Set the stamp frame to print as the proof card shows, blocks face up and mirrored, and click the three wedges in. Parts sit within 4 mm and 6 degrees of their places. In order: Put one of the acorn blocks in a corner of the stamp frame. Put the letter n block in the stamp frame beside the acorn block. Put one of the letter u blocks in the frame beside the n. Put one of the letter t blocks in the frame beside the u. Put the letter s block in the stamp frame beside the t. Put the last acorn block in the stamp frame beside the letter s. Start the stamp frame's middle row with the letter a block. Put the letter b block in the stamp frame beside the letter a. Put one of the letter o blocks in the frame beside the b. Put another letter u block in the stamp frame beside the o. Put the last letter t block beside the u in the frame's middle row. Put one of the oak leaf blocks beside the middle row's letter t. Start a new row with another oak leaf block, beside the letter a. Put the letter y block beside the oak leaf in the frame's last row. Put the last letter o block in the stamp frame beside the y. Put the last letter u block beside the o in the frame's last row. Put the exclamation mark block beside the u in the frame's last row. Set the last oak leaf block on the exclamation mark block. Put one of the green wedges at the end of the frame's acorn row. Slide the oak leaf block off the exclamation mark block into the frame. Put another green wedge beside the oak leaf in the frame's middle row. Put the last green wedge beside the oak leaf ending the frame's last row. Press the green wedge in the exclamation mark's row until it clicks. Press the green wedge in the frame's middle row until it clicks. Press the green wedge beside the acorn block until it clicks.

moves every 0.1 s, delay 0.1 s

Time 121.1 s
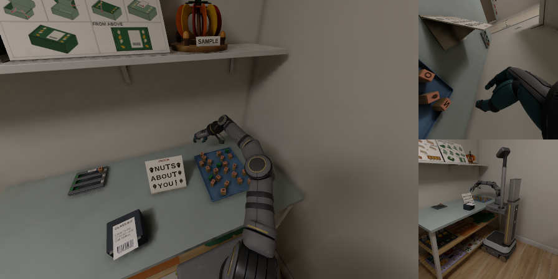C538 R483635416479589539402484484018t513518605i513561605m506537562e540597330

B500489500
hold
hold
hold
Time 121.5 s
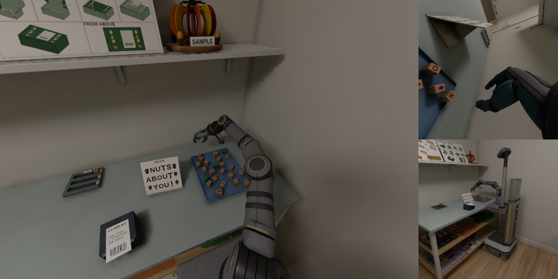C538 R483635416479589540402484484018t513518605i513561605m506537562e541597330

hold
R500501500
R500510500
R500523500
R501538500
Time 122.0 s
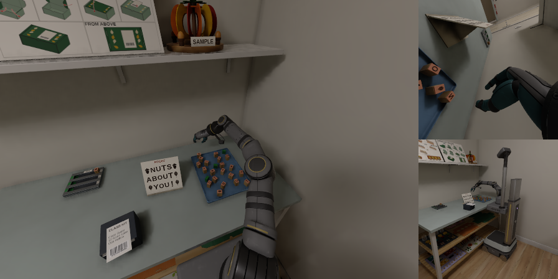C538 R483636416479589540402484484018t513518605i513561605m506537562e542598330

R500548499
R500545500
R500535499
R500519500
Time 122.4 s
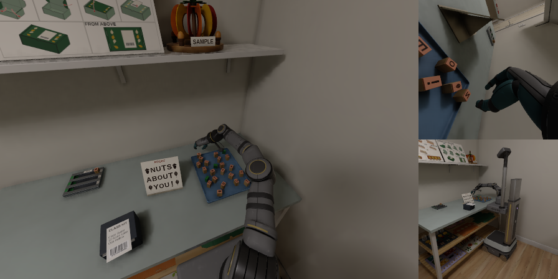C538 R483651416479590539402484484018t513518605i513561605m506537562e544603331

hold
R500502500
hold
hold
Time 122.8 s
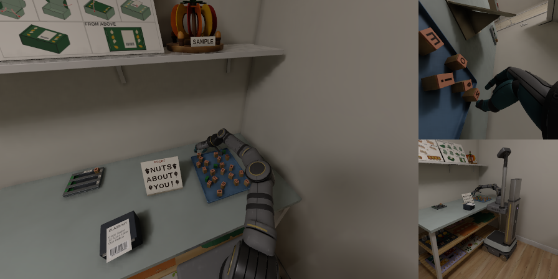C538 R483656416479590540402484484018t513518605i513561605m506537562e544606332

R498508501
R496517502
R496521502
R498518501t500505500i500497500
R499510500t500507500i500495500
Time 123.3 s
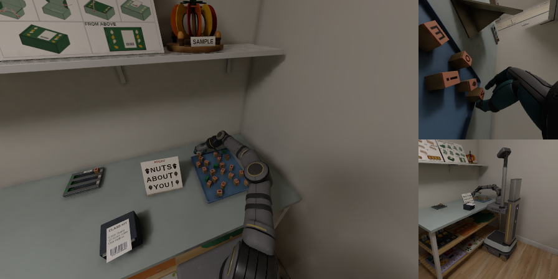C538 R482660417479590539402484484018t513518605i513561605m506537562e543608332

Ri500495500
Rt500503500
Rt500505499i500496499
Rt501509497i501492497m500500498
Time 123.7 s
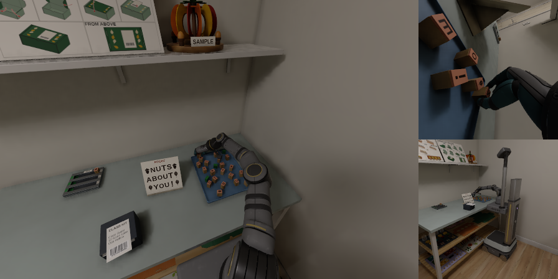C538 R482663417479589540402484484012t512523605i513557606m506537562e543610333

R500499500t501510497i501491497m500500497
R500493500t501511497i501490498
R500485500i501490498m500500497
R500473500m500500497
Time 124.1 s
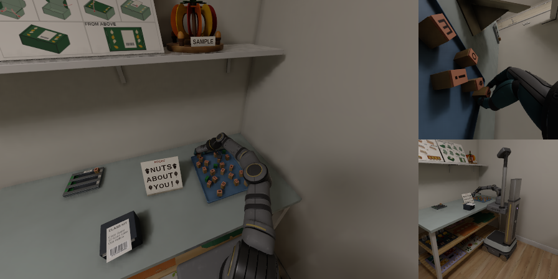C538 R482663417479590540402484484010t513524605i513556605m506537560e543609333

R500466500500501500500
R499467502500505500500
R497473505500510500500m500500497
R495482509500519500500
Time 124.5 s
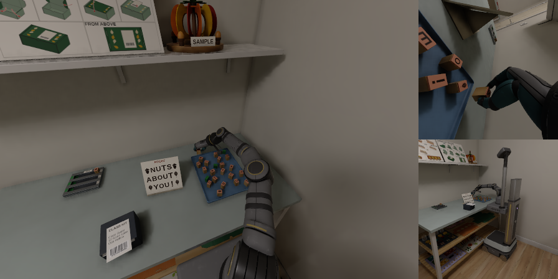C538 R481652417480589540402485486010t513524605i512556605m506537557e543604332

R494488513500526500500
R492494515500532500500
R491497517500534500500m500501499
R490499517500535500500
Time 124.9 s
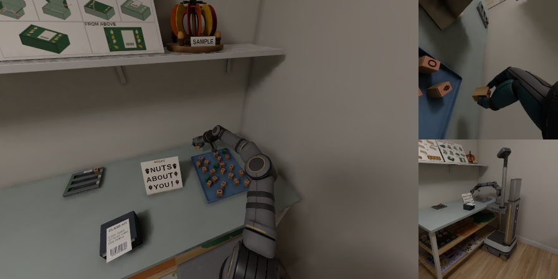C538 R480648421492590543402485513010t513524605i512556605m506537554e542595330

R491499518500535500500
R492499518500536500500
R492499519501536499500
R492498520501536499500
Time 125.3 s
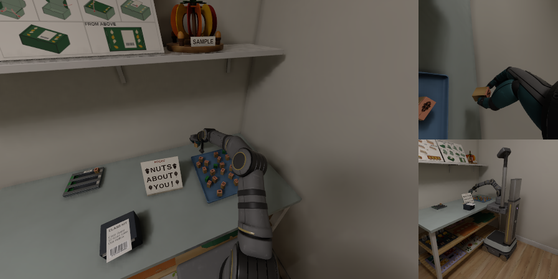C538 R477648427510590542416485552010t513524605i512556605m506538553e527586328

R492497520501536499500
R492497519501533499500
R492499516501529499500
R493502512501522499500
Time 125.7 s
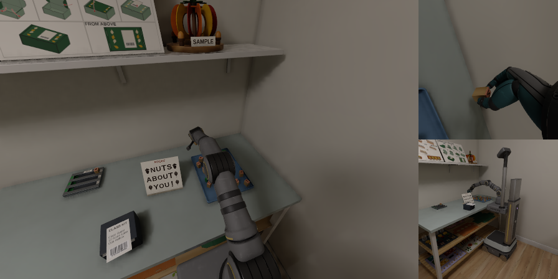C538 R476648434527590534445485582010t513524605i512556605m506538553e504589325

R494505508501516499500
R497504504501509499500
hold
hold
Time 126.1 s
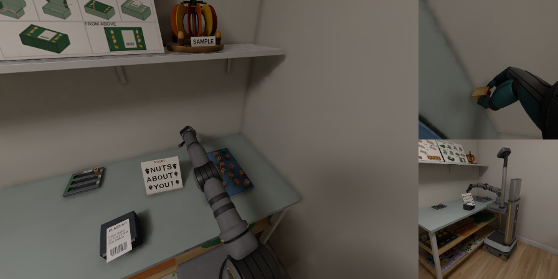C538 R474649437534590528464485592010t513524605i512556605m506538553e498603327

hold
hold
hold
R500500500 B500502500
B500507500
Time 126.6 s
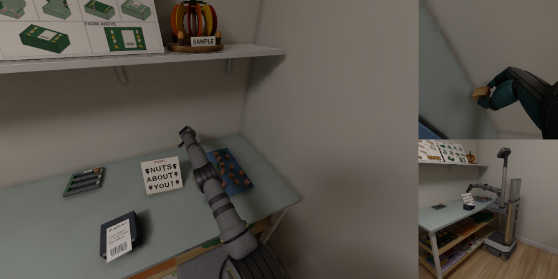C538 R474649437535589528465485592010t513524605i512556605m506538553e498603327

B500514500
B500522500
Rt500510497m500500499 B500530500
B500537499
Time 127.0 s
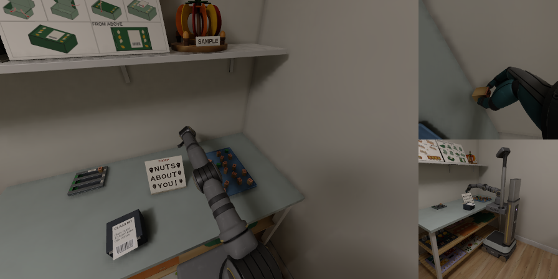C538 R473649437535589528465485592010t513524605i512556605m506538553e499603328

B500544499
B500550499
B500556500
B500561500
